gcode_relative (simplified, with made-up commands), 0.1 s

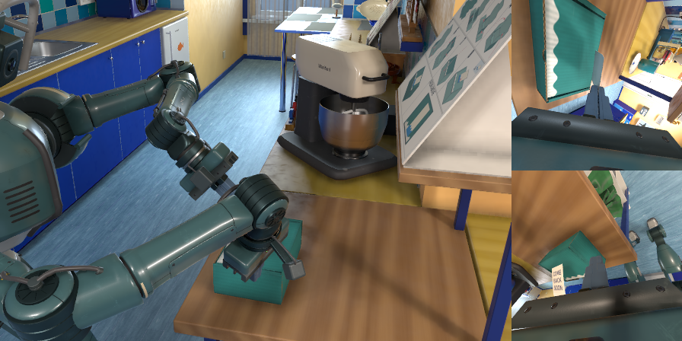R 548 -100 121, -9 43 -90, -54 -78 -32, 0. L 512 49 166, 73 -12 -67, 66 -11 74, 0. Base. Camera 623 -831 658, -9 90 -42, 99 10 1

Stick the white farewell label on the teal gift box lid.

T1 G91 G1 X1.5 Y0.5 Z-0.1 A0.0 B0.1 C-0.1 S0.0
T2 G91 G1 X3.1 Y-2.7 Z-1.0 A0.1 B-0.5 C0.0 S0.2
